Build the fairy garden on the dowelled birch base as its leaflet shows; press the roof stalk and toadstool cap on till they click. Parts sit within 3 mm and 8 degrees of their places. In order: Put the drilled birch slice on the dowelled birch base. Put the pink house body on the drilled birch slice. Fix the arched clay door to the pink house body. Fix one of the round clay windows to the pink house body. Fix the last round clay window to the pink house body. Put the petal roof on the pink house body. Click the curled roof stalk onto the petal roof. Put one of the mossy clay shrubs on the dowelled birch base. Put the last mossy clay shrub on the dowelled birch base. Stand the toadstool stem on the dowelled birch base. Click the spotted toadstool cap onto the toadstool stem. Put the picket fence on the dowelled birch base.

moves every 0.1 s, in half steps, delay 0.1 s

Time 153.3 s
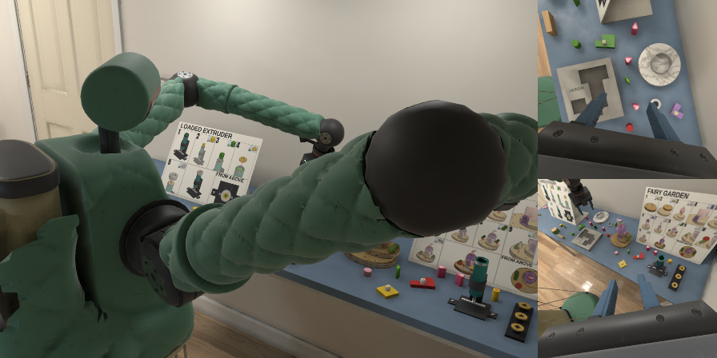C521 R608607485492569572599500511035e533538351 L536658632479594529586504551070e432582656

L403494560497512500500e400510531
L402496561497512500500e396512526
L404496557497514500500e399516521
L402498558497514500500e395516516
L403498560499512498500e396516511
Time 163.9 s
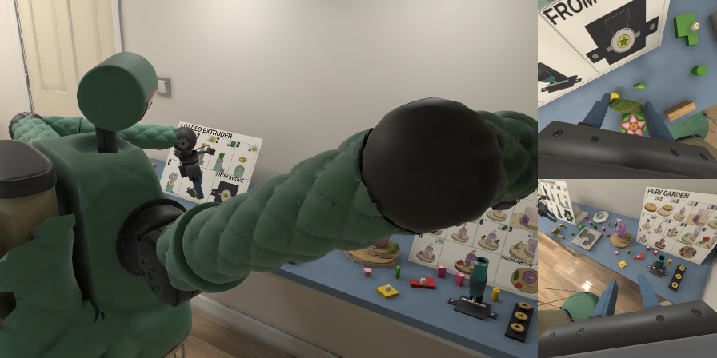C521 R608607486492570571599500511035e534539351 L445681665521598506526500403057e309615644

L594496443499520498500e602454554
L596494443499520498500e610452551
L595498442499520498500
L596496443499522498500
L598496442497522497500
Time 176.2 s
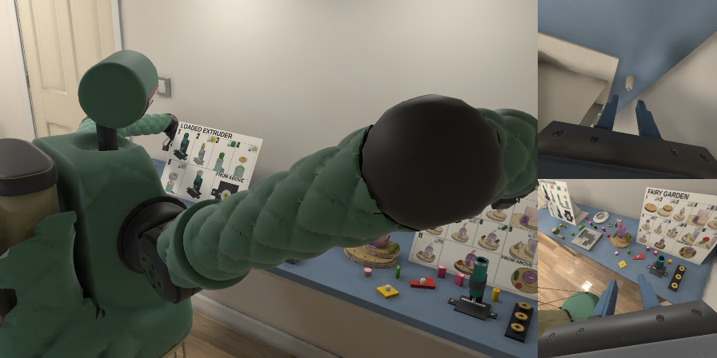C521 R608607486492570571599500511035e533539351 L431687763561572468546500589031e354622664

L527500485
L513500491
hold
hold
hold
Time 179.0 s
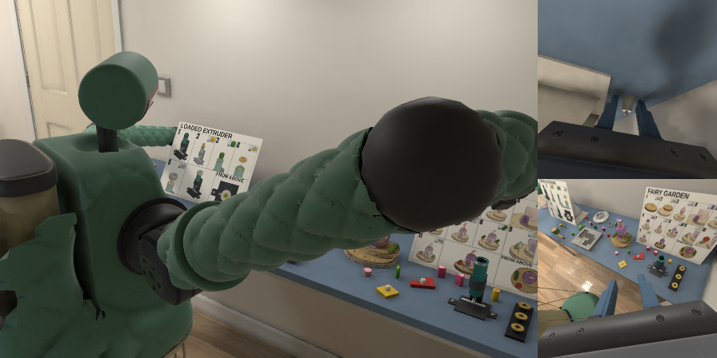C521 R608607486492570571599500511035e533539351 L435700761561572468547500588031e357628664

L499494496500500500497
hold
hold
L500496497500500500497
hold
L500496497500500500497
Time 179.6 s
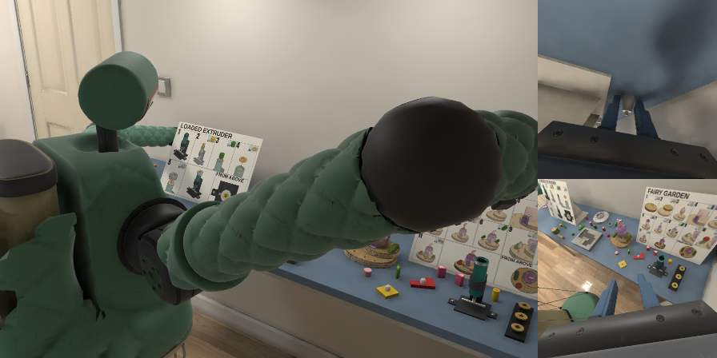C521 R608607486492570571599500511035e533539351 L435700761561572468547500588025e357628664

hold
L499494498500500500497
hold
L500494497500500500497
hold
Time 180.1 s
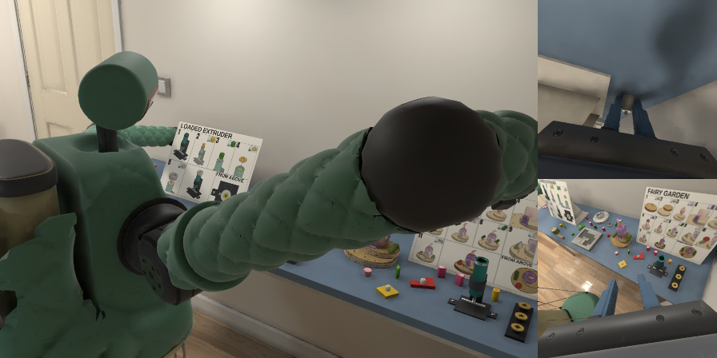C521 R608607486492570571599500511035e533539351 L435700761561572467547500588018e358628664

L499496496500500500497
hold
L500496497502500499497
L500496497
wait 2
L490488501
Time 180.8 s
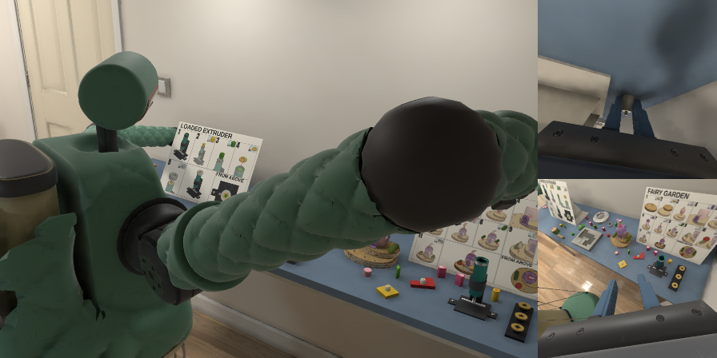C521 R608607486492570571599500511035e533538351 L435700761562572468547500588018e357628664

L480480507
L462466517
L446454523
L428444530
L420438530
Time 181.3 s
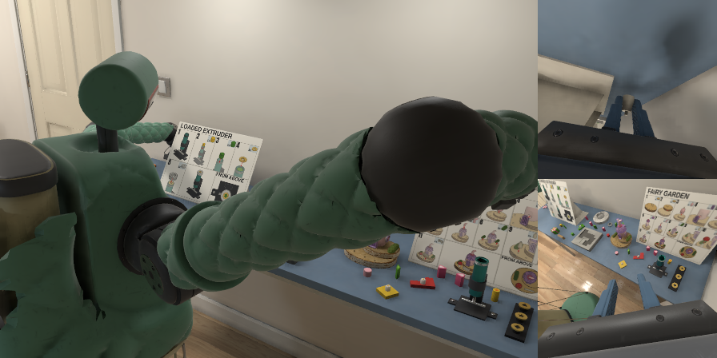C521 R608606486492570571599500511035e533539351 L428694765562572468547500588018e357627664

L414436508500504503500
L411436479500506503500
L413440454500506500500
L415444441500506500500
L420446432500506500500
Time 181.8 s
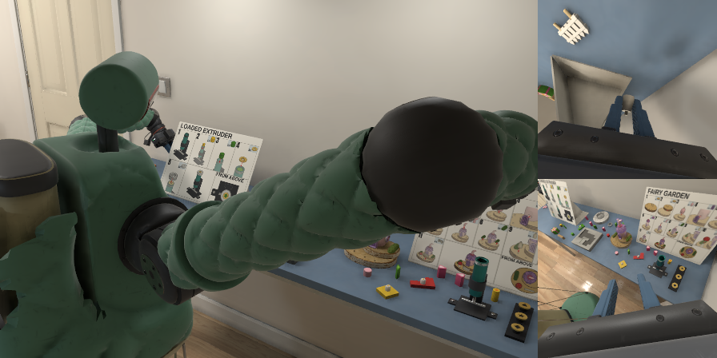C521 R608607486492570571599500511035e533539351 L405679764560572466549500587018e343621661

L429450427500506500500
L447454417500506500500
L470458404500508500500
L496464395500508500500
L518470392498506501500
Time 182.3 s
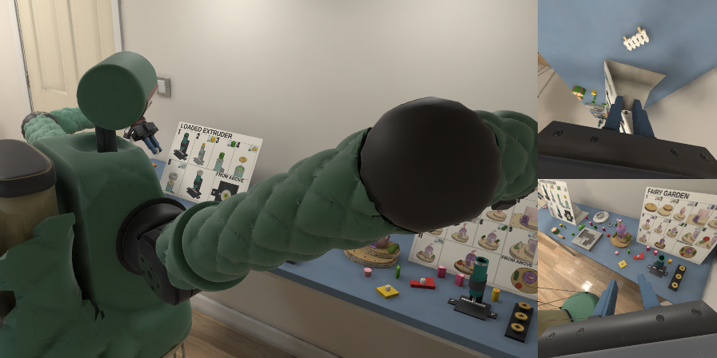C521 R608607486492570571599500511035e534539351 L389667743558573463554499584018e312616646

L536476392498506501500
Re505498506 L546482394499506498497e460504469
L556484396499508498500
L560486398499508498500
L566490398500506500500
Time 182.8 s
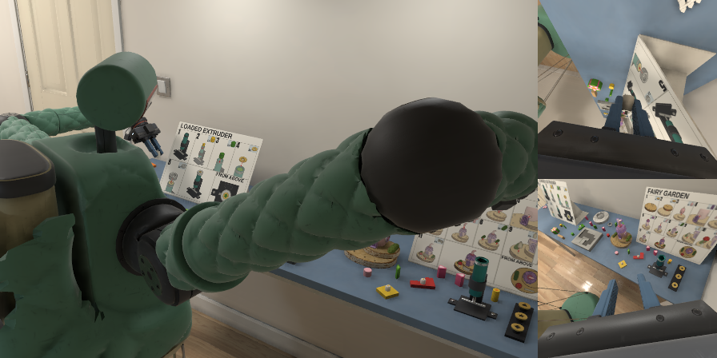C521 R608607486492570571599500511035e534539351 L398662716555573460559500581018e297615634

L564490405500506500500
L568490404498506501500
L566492408497506500500
L570494410499506498500
L572494412500506500500e512504514
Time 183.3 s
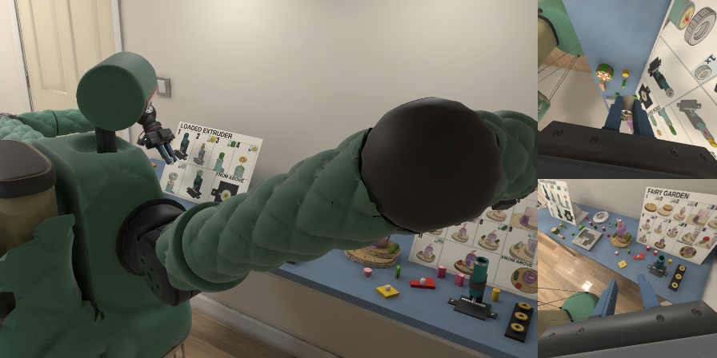C521 R608607486492570571599500511035e534539351 L416660691552574457563500577018e293614631

L575494409500506500500e519506518
L572494412499506498500e521504521
L573494413499506498500e529500525
L574496415500506500500e535500528
L573496416500506500500e542502533
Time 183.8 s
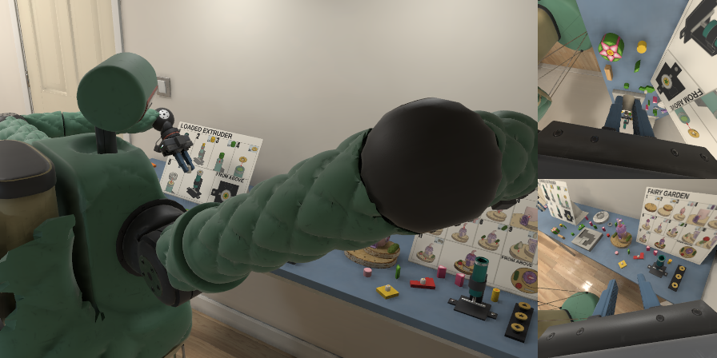C521 R608606486492570571599500511035e534539351 L436660668550574454568501574018e297614634

L576496416500506500500
L574496418502506499500
L576498416499506498500
L575500419499506498500
L580500418500506500500e573502548
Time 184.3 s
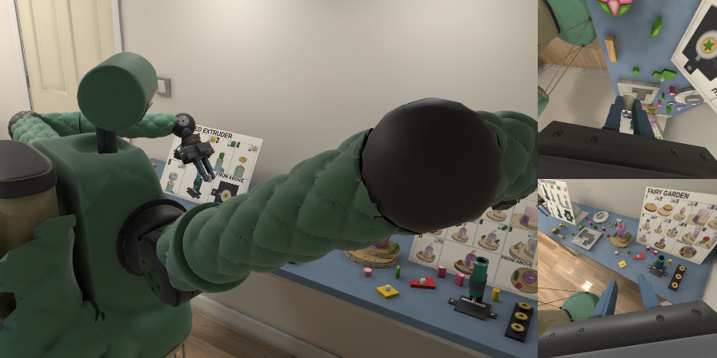C521 R608607486492570571599500511035e534539351 L456660647547574451572501570018e308615643

L578498419500506500500e579498548
L578498422499506498500e583498547
L580502421499506498500e592502545
L579502426500506500500e596502544
L582502427502506499500e603504540
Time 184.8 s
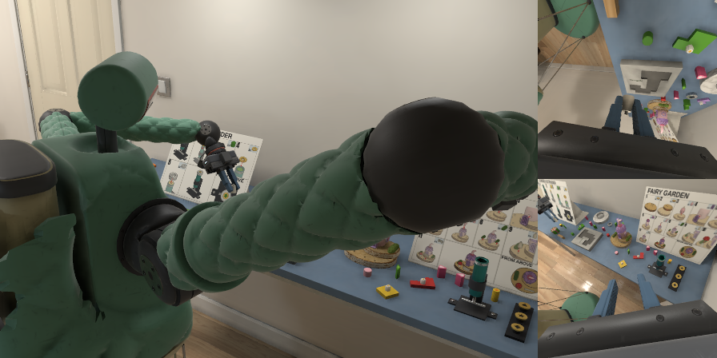C521 R608607486492570571599500511035e534538351 L479661626544573448576501565018e328615655

L583504425502506499500e611502539
L585506430499506498500e614502534
L584506432499506498500e620504529
L588508434499506498500e624504525
L590508439500504500500
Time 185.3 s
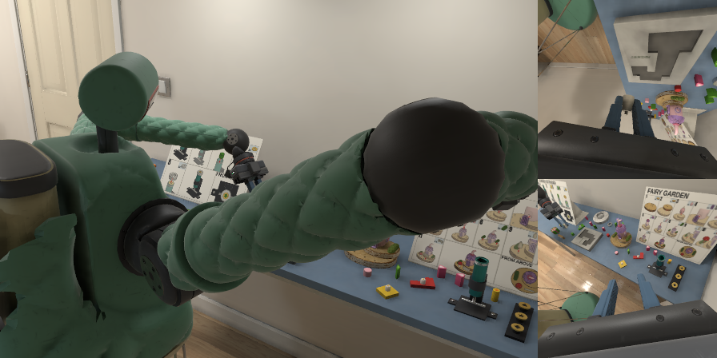C521 R608607485492570571599500511035e534538351 L502663607540573446580501561018e357615665

L592510444500504500500
L594514450500506497500
L597518459500506497500e626514499
L599522468499506498500e622514495
L601526482499506498500e616516490
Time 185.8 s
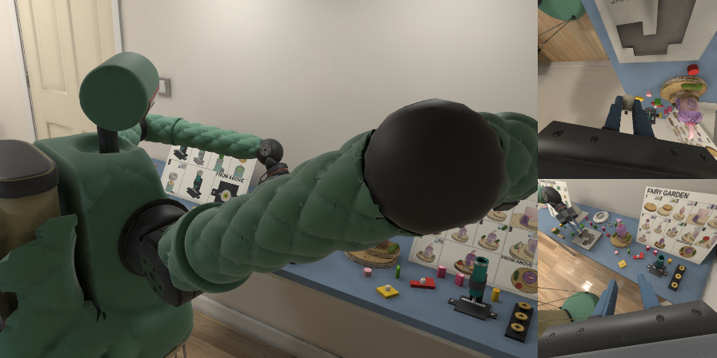C521 R609607485492570571599500511035e533538351 L528667593537573443583501556018e389617668

L603532493
L601532500502504499500
L600534503500506497500
L596534504499506498500
L590534504499504498500
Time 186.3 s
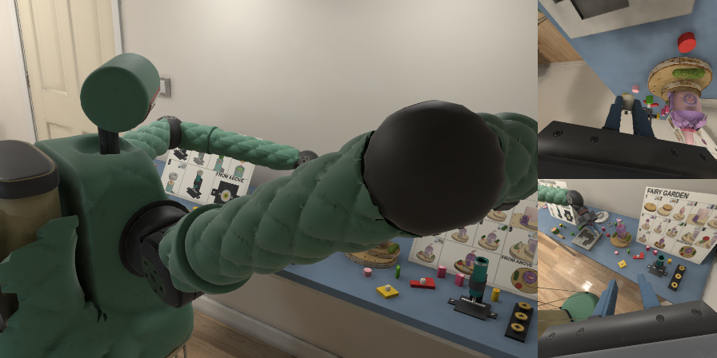C521 R609607485492570571599500511035e533539351 L556676591534573441586501551018e418623664

L572534504e576526472
L548534504502502499500
L522528504
L504522502
L497510503
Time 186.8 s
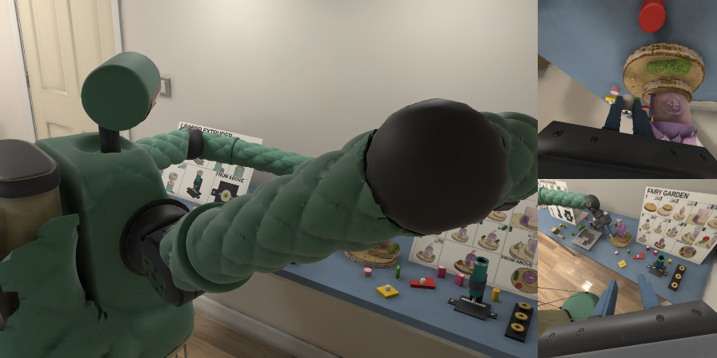C521 R608607485492570571599500511035e533538351 L574685591533572439588501548018e434629659

hold
hold
hold
hold
hold
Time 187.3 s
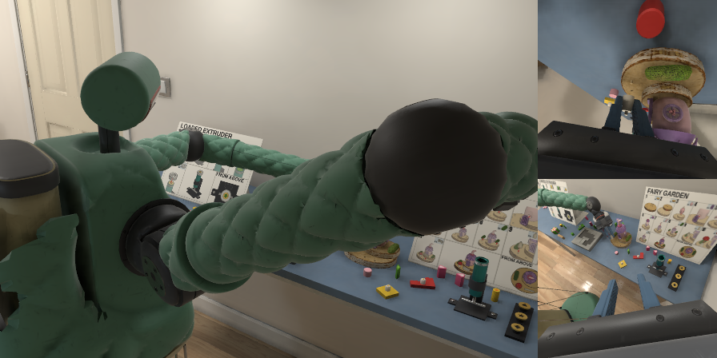C521 R608607485492570571599500511035e533538351 L574687591533572439587501549018e434630658

L495498504
L494498505
hold
hold
hold
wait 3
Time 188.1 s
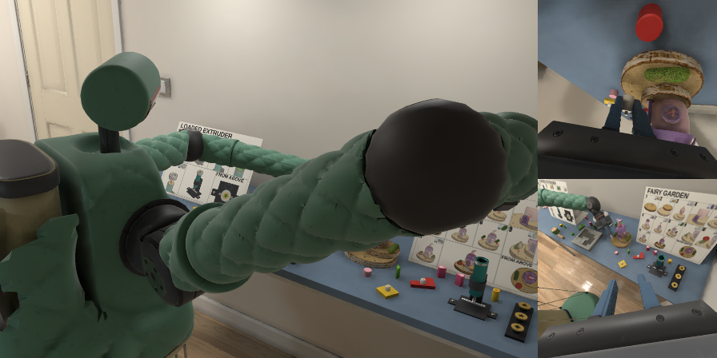C521 R608607485492570571599500511035e533538351 L573687592533572439587501549018e434630659

L497506500
L499516498499500498500
L499520498
L499518498
L497516500
L497510500
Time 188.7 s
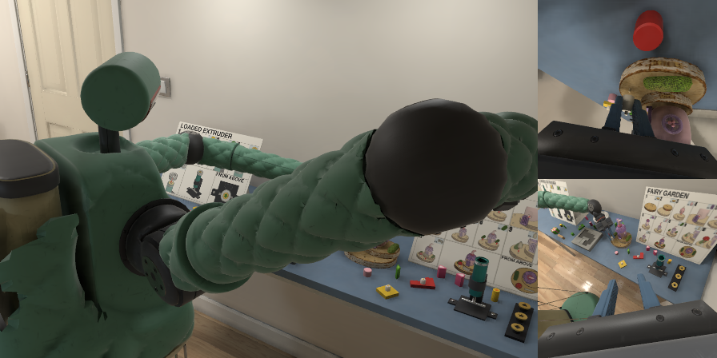C521 R608607485492570571599500511035e533538351 L573692592533572439587501549018e434634658

L497506500
L497506500
L497508500
L497508500
L497502500
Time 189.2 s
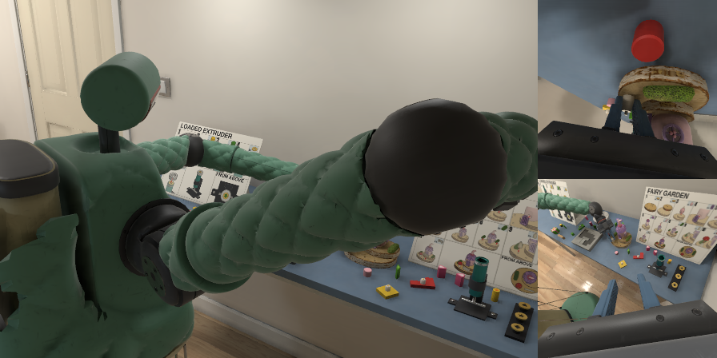C521 R608607485492570571599500511035e533538351 L573695592533572439587501549018e434635658

L497500500
hold
hold
hold
L497500500500500500510
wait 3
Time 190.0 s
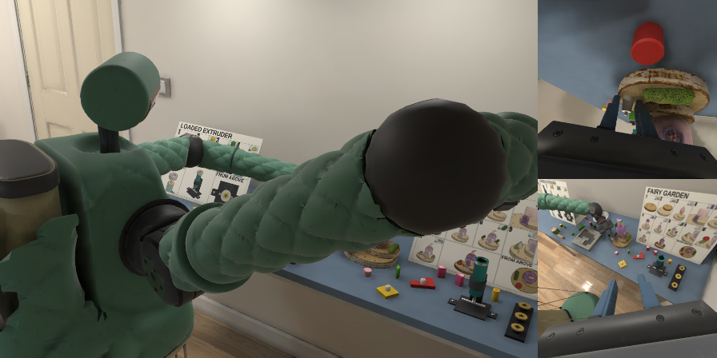C521 R608607485492570571599500511035e533538351 L573695592534572439587500549028e434636658

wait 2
L494490508
L487478516
L474462531e482480510
L459452541503502500517
L434454549507502502500
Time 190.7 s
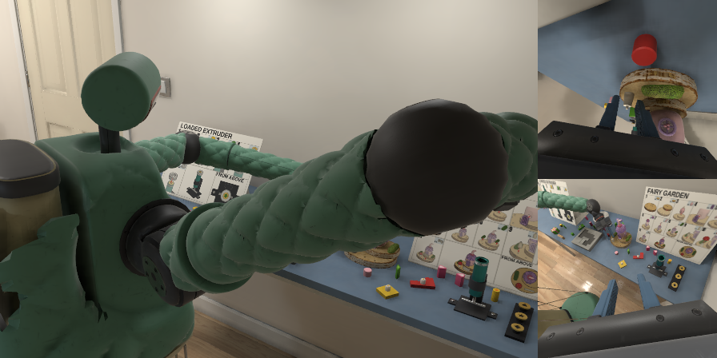C521 R609607485492570571599500511035e533538351 L570690597533572439587500549028e430633659

L411464550510504502500
L399468548510504502500
L397472546510504502500e415476521
L397480546508504503500e412474518
L396484548508504503500e414478514
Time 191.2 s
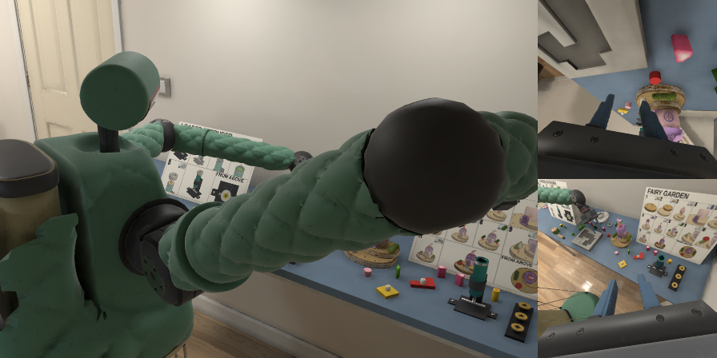C521 R608606485492569572599500511035e533538351 L546682609531578445589498546045e409625666

L396488548508504503500e408484510
L397490549510504502500e410486506
L396492550510504502500e409488502
L396494550508504503500e411494498
L398492551508504503500e411490495
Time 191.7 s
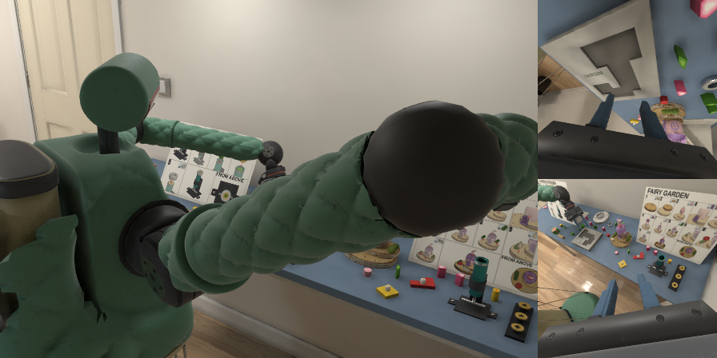C521 R608607485492569572599500511035e533539351 L518679622528583451590496543045e381619668

L396498550510504505500e416492491
L398496551510504505500e413494488
L398496551510504502500e412494484
L397498549510504502500e412494481
L397496552508504503500
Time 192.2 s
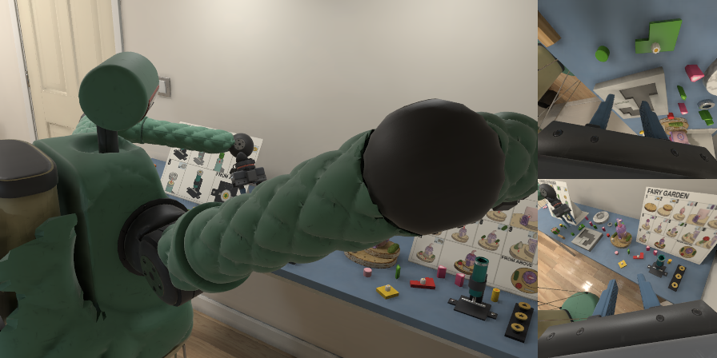C521 R608607485492569571599500511035e533539351 L491679635524587457592494540045e355617664

L398496551508504503500
L397498552510504505500
L398500551510504505500
L400498549508504503500
L397498552508504503500
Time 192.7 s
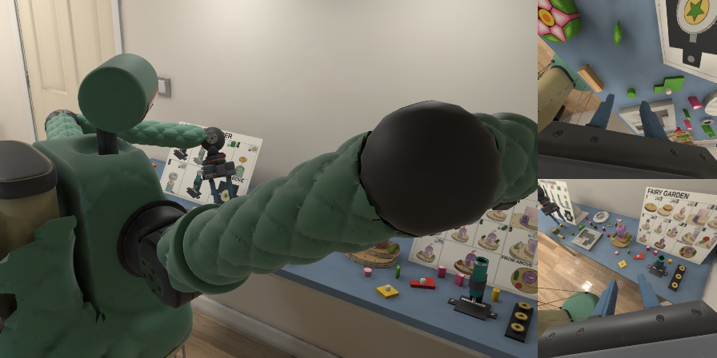C521 R608607485492570571599500511035e533539351 L463679648520591464593494536045e330616656

L397498552511504504500
L398498551511504504500
L398500551510504505500
L400500549510504505500
L400500549508504503500
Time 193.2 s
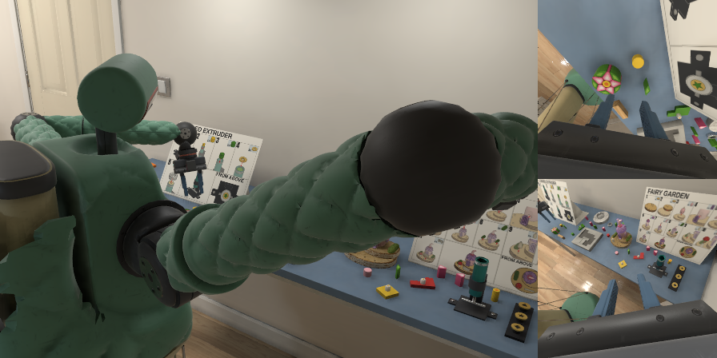C521 R608607486492570571599500511035e533539351 L436679662516595471594494532045e308616643

L400498549508504503500
L397500552510504505500
L400500549510504505500
Re510500505 L400500552510504505500e455504457
L401500551510504505500
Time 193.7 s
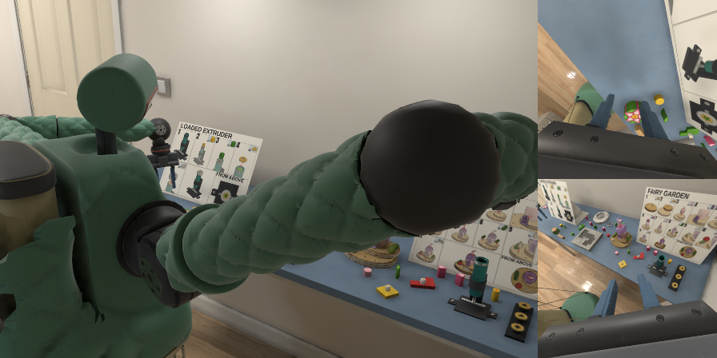C521 R608607486492570571599500511035e534539351 L408680676512597479596495528045e292615630

L401500551510504505500
L398502551510504505500
Re508500503 L400502552510504505500e469502464
L401502551508504503500e471504467
L400502552510504505500e477502470
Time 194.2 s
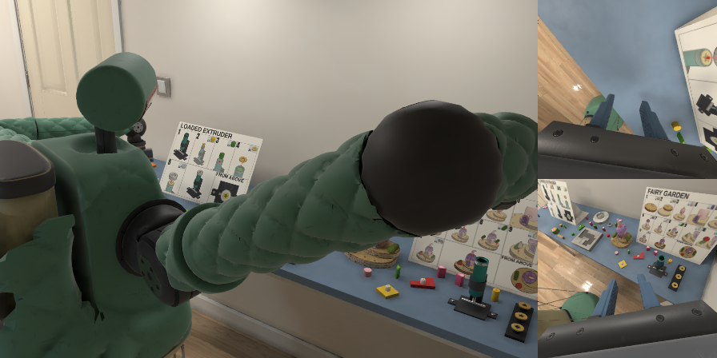C521 R608606486492570571599500511035e534539351 L381681690507599486597496524045e282615618

L403504552510504505500e481500474
L404506554510504505500e483500477
L404510557510504505500e486500481
L406512557510504505500
L410514554510504505500
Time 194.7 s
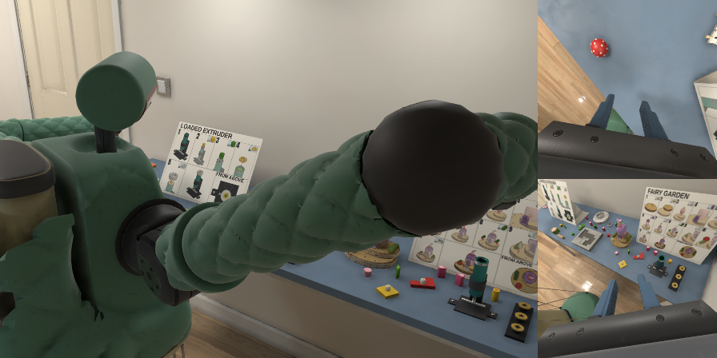C521 R608607486492570571599500511035e534539351 L355684705503600494598498520045e276615610

L411516553510504505500
L429520543508502503500e497500500
L451524529505502503500e501504504
L476522515504502502500e502502506
L493518504e504500507
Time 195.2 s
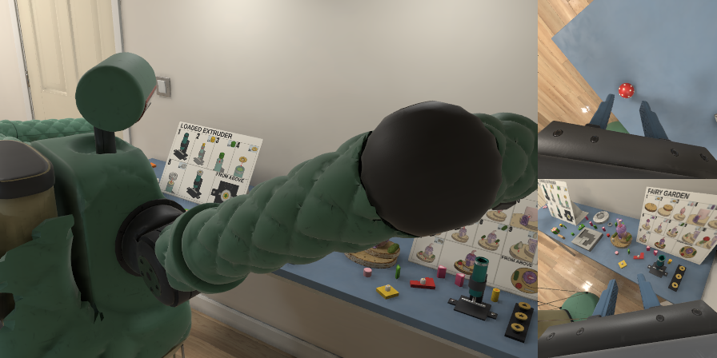C521 R608606486492570571599500511035e534539351 L336690716500600499598500517045e274615608

L500510497e502500506
Le504500505
hold
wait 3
L503496497
L505494496
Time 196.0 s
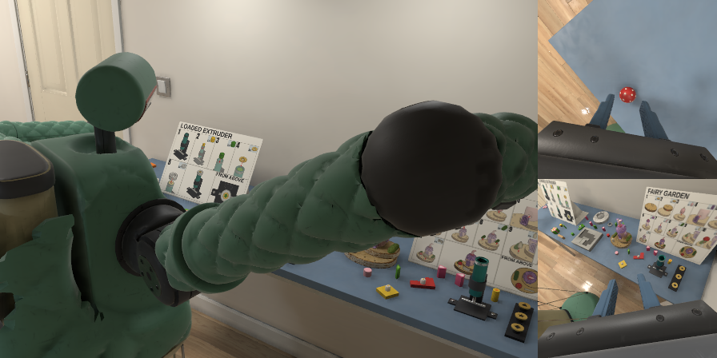C521 R608606486492570571599500511035e534539351 L336692716500600500598500517045e274615609

hold
hold
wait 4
L499506496501500502500
L497516497
L499520498
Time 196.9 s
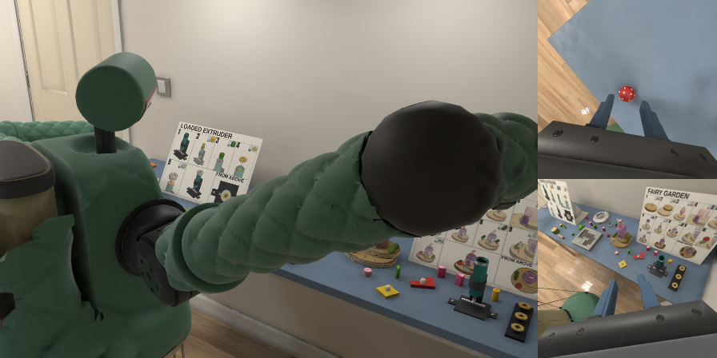C521 R608606486492570571599500511035e534539351 L336693716500600500599500517045e274614609

L499520498
L500520497
L500520497
L500516497
L497512497
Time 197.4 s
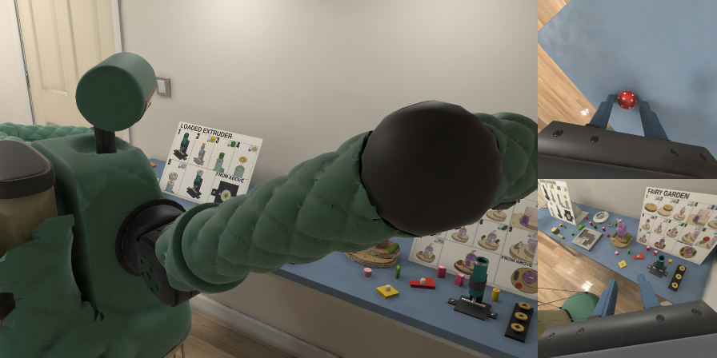C521 R608606486492570571599500511035e534539351 L336699716499600500599500517045e275614610

L499506498e502506506
Le501506504
hold
L499496498500498500493
hold
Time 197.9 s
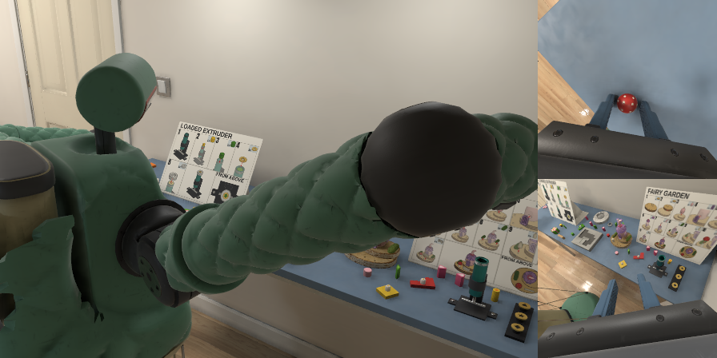C521 R608606486492570571599500511035e534540351 L336702716500600500599500517045e275615610

L500496497500500500493
hold
L500496497500500500493
hold
hold
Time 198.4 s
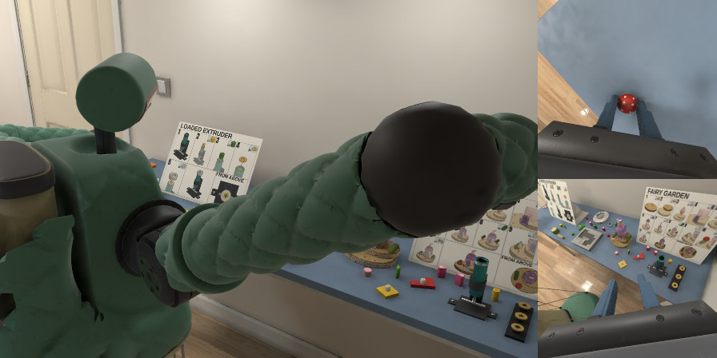C521 R608606486492570571599500511035e534540351 L336702716499600500598501518032e276615610

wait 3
L499482498
L502468496
L519458486500502500500
L542454475500504500500
L568460462500506500500e502502506
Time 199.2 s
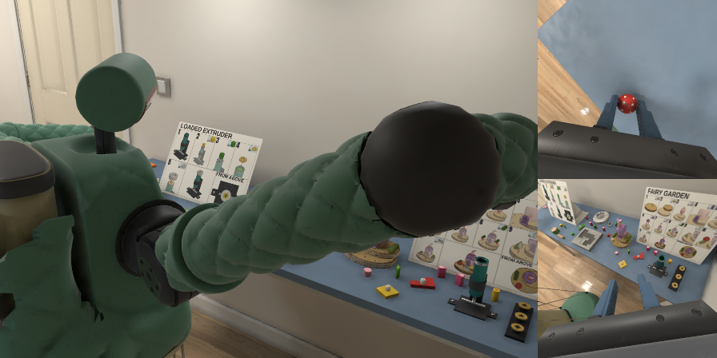C521 R608606486492570571599500511035e534540351 L339695715500600500599500517032e275614609

L590472451500506500500e507504515
L600480448500506500500e514504519
L600482445500508500500e518502524
L596484446500508500500e521502527
L597486448499506498500e526502533
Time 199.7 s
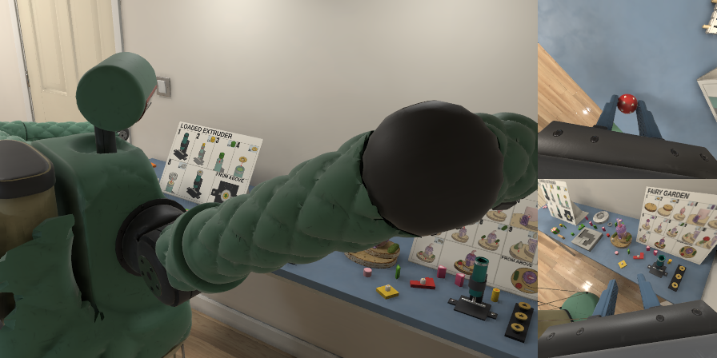C521 R608607486492570571599500511035e534539351 L366689701499600501599501510032e278615613

L602488444499506498500e530502538
L599490443500508500500e532500541
L602490444500508500500e538500544
L600490445499506498500e543502547
L598488445499506498500e547504549
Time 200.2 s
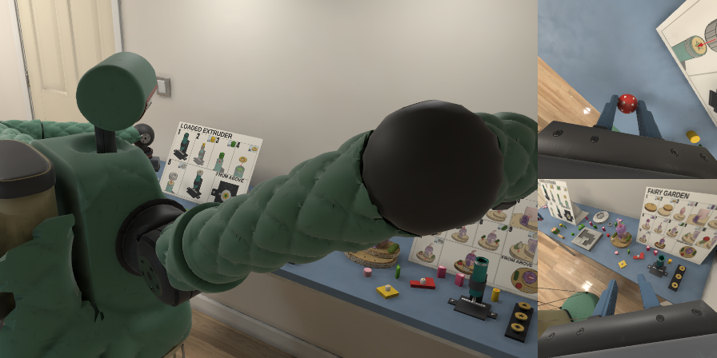C521 R608607486492570571599500511035e534539351 L391687688499600501600501505032e284615621

L598490445500508500500
L600490445500508500500
L600492445500506500500
L599492443500506500500
L599492443500508500500
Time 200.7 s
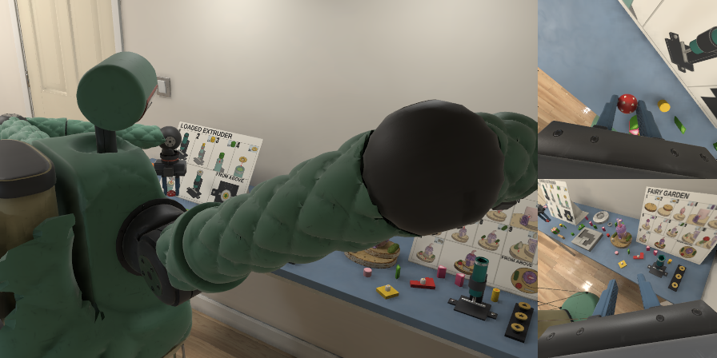C521 R608607486492570571599500511035e534539351 L421686673499600501600501498032e301615638

L598492445499508498500
L599492443500508497500
L596492446502506499500
L599492443500506500500e599500557
L598494445500508500500e601496553
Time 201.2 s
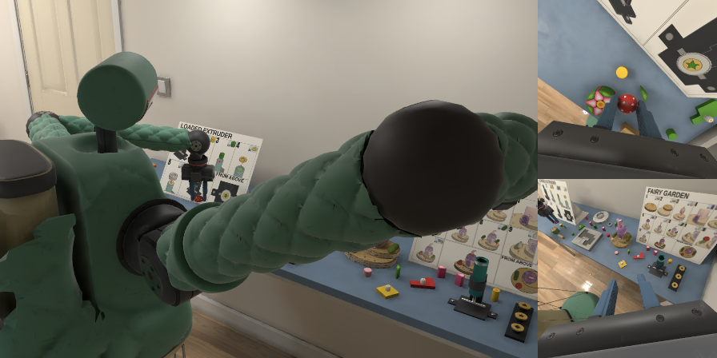C521 R608607486492570571599500511035e534539351 L445685660499600501600501492032e318616649

L600492445499508498500
L596494446499506498500
L596492446500506500500
L599494443500508500500e619498537
L599494443500508500500
